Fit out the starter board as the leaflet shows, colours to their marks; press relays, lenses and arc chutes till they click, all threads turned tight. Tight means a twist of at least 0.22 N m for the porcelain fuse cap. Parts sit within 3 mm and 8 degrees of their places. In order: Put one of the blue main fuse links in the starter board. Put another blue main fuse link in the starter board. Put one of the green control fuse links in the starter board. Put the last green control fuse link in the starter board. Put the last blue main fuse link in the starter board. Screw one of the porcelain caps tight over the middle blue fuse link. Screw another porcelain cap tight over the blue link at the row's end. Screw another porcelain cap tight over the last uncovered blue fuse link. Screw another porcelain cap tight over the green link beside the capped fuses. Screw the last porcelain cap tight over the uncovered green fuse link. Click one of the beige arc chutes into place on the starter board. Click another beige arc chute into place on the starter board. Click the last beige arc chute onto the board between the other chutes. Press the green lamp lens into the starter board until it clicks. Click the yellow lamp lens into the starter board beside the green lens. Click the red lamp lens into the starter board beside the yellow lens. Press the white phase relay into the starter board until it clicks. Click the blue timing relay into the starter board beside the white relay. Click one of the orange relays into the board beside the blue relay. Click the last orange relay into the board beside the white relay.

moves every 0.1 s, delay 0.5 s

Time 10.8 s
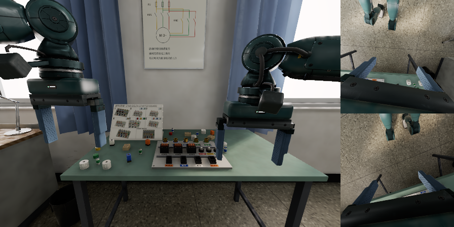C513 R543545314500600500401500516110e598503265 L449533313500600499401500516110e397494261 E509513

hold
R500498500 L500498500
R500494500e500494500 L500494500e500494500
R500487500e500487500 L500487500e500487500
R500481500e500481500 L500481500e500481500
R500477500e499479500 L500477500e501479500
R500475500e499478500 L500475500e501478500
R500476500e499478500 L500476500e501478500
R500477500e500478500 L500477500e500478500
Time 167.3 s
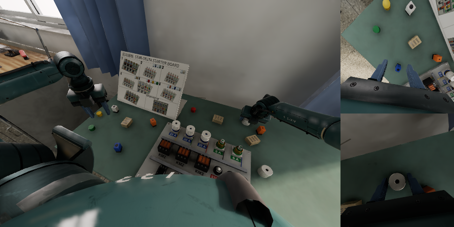C547 R605637361519590540590500457052e599556270 L426601339500600500596500526052e376548282 E525547

R500500500
hold
hold
hold
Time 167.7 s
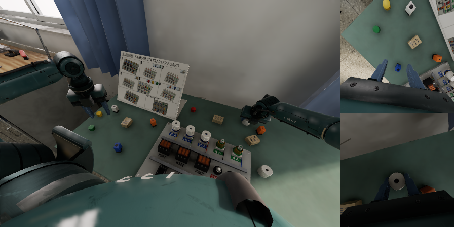C547 R605637360518590540590500457038e599556270 L426601339500600500596500526052e376548282 E525547

hold
R500491500
R500480500
R500466500e510475497
R497458498
R491460492
R482469485
R470483476
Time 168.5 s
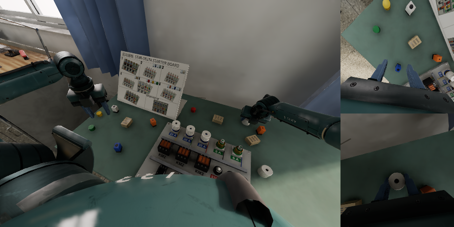C547 R605636360518590540590500457038e600555270 L426601339500600500596500526052e376548282 E525547

R460493468
R453499463
R452501461
R452501462e500490499
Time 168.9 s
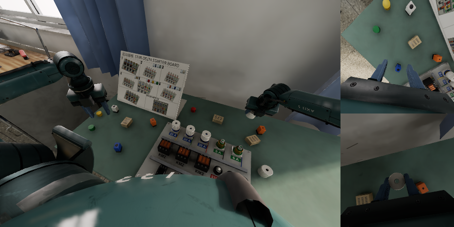C547 R604621359519590540590500457038e605544268 L426601339500600500596500526052e376548282 E525547

R452501462e496491503
R456501465
R461502469
R468503475
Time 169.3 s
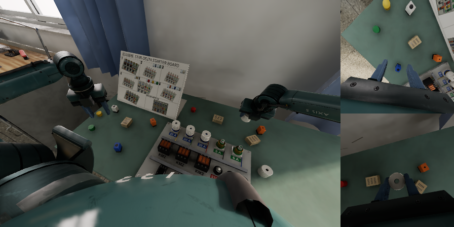C547 R588616347519590540590500457038e610536263 L426601339500600500596500526052e376548282 E525547

R475506480
R485509488
R493510495
R498507499
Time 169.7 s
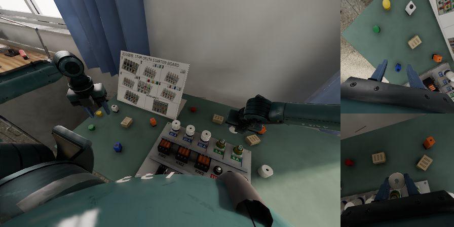C547 R569615332519590540590500457038e609533263 L426600339500600500596500526052e376548282 E525547

hold
R500500500
hold
hold
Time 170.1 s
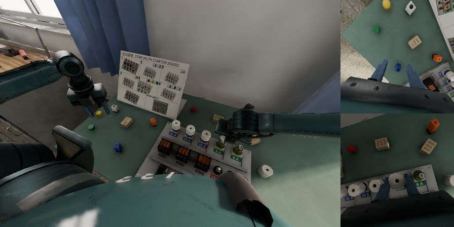C547 R559617323518590540590501457038e607535266 L426600339500600500596500526052e376548282 E525547

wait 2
R500506501e498500502
R500512501
R500514501
R500512500
R500510500
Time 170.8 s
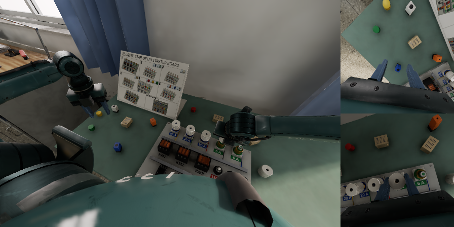C547 R558619323518590540590500457038e606536267 L426600339500600500596500526052e376548282 E525547

R500508500
R500505500
hold
hold
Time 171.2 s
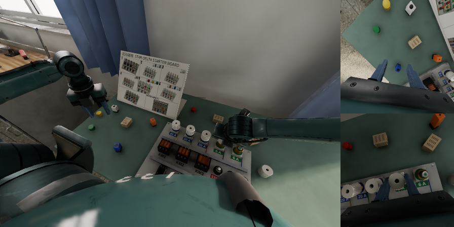C547 R558623323518590540590500457038e605538267 L426600339500600500596500526052e376548282 E525547

R500503500500500499514
hold
hold
hold
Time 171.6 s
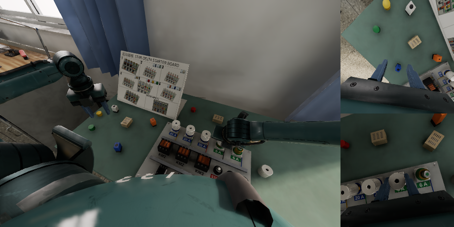C547 R558626323518590540590501457038e605540268 L426600339500600500596500526052e376548282 E525547

R499500500499495501500
R498500501498487501500
R498500501497475501500e508491492
R497500500496462501500 Le500499500
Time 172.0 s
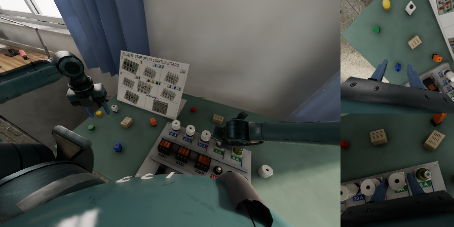C547 R558627323519590540590500457052e605540268 L426600339500600500596500526052e376548282 E525547

R496500500495457500500
R496499500496458500500e502480496
R496501499495459499500e497481500
R498499499496460498500e497488501
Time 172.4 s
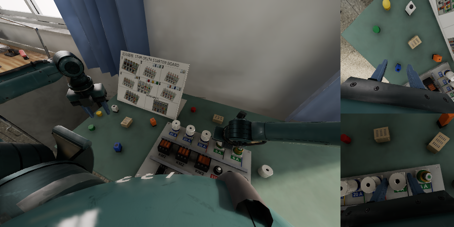C547 R557627323513591540595500469052e606540267 L426600339500600500596500526052e376548282 E525547

R498500498496461498500
R498500497496461498500e509521494
R498501497496457496500e512535491
R500501496497452495500 Le500501500
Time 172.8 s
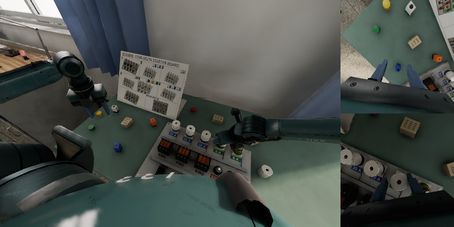C547 R556627323490593535596500527052e608533264 L426601339500600500596500526052e376548282 E525547

R500500497498448495500
R500500498499446494500
R501502497500445493500
R502500498501444493500
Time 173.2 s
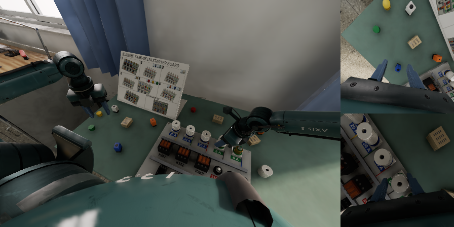C547 R555627322478595520567500574052e609533263 L426601339500600500596500526052e376548282 E525547

R503500499502444494500
R503500500503444494500
R503500501504444495500
R503500502505444496500e492495507
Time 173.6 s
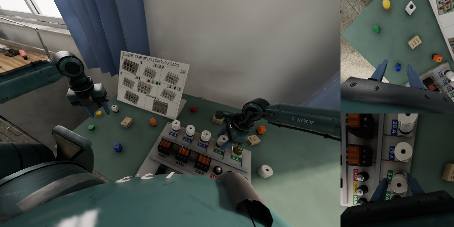C547 R555627321478598500499500600052e608541265 L426600339500600500596500526052e376548282 E525547

R503500502506447497500
R502500501506450498500
R501499502505456499500
R500500502504465500500
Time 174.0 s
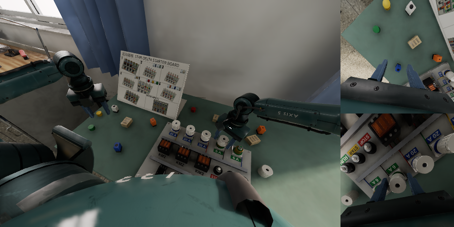C547 R556627321491599491427500569052e603543269 L426600339500600500596500526052e376548282 E525547

R500500501503473501500
R500500500502482501460
R501500501501490500460
R500500500500496500460
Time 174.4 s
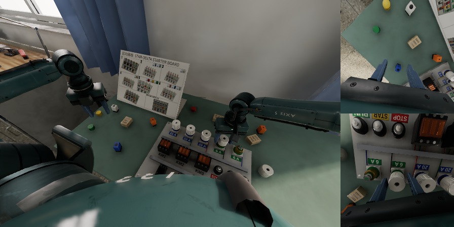C547 R557626321500600496400500501052e601540271 L426599339500600500596500526052e376548282 E525547

R499500500500499500460
hold
hold
R499501500500524500500
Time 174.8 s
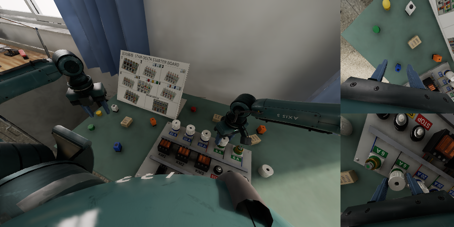C547 R557626322500600500406500467045e603541270 L426600339500600500596500526052e376548282 E525547

R499501500500548500500e498496502
R499501500500559500500
R499501500500560500500
R499501500500560500500
R499501500500560500500
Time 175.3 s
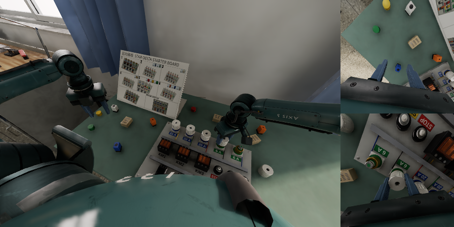C547 R558626322500600500406500465039e603541270 L426600339500600500596500526052e376548282 E525547

R499501500500560500500
R499501500501561500500
R499501500501560500500e500498501
R499501500501560500500
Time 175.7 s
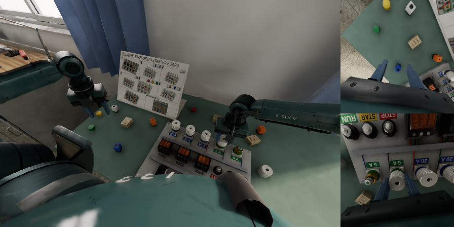C547 R558627322500600500407500537039e602540270 L426600339500600500596500526052e376548282 E525547

R499501500501560500500
R499501500501560500500e498497501
R499501500501561500500
R499501500501560500500
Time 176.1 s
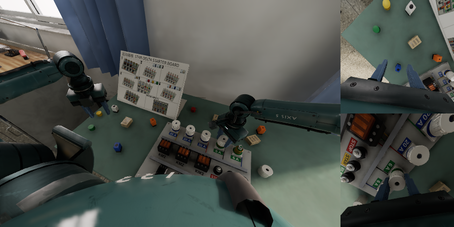C547 R558627322500600500467500595039e602541270 L426600339500600500596500526052e376548282 E525547

R499501500501560500500
R499501500501561500500
R499501500501561500500
R499501500501560499500e497495502
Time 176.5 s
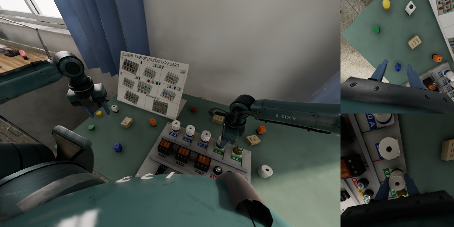C547 R558628322500600500549500587039e602540270 L426601339500600500596500526052e376548282 E525547

R499501500500560499500
R499501500500560500500
R499501500500561500500
R499501500500560500500
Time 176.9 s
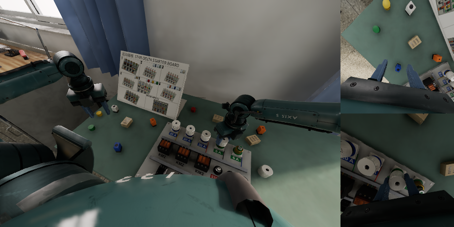C547 R558628322500600500598500520039e602539270 L426600339500600500596500526052e376548282 E525547

R499501500500560500500
R499501500500560500500
R499501500500559500500e496495503
R499501500500555500500
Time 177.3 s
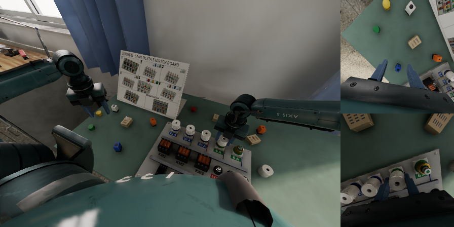C547 R558627322500600500580500440039e602538271 L426600339500600500596500526052e376548282 E525547

R499501500500536500500
R499501500500515500500
hold
hold
